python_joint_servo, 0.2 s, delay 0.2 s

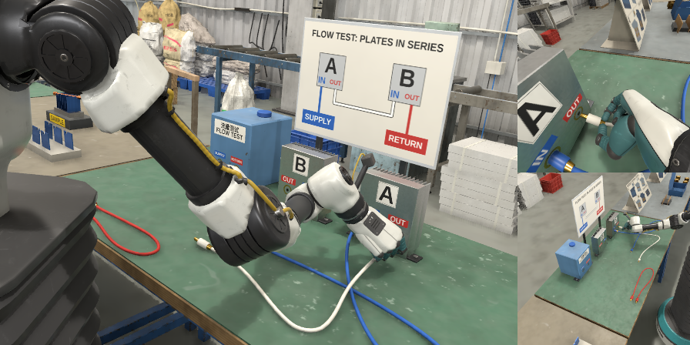R joints 15 36 64 -8 -66 137, 448 -658 852, 58 -23 -78, -55 -81 -17, 0, tips 17 34 107, 19 54 108, 7 45 63, -10 43 56, -22 42 51. Torso joints 399. Base. Camera -549 -423 1347, 94 5 -33, 8 -99 7
arm.servo_j([0.256, 0.626, 1.108, -0.134, -1.157, 2.394])
arm.gripper.move(0.000)
arm.move_thumb(0.017, 0.034, 0.107)
arm.move_index(0.019, 0.054, 0.108)
arm.move_middle(0.007, 0.045, 0.063)
arm.move_ring(-0.010, 0.043, 0.056)
arm.move_little(-0.022, 0.042, 0.051)
torso.move(0.399)
base.move(0.000, 0.000, 0.000)

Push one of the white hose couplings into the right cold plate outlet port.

arm.servo_j([0.305, 0.615, 1.034, -0.151, -1.120, 2.378])
arm.move_thumb(0.018, 0.040, 0.104)
arm.move_index(0.020, 0.048, 0.105)
arm.move_ring(-0.010, 0.043, 0.057)
arm.move_little(-0.022, 0.042, 0.052)
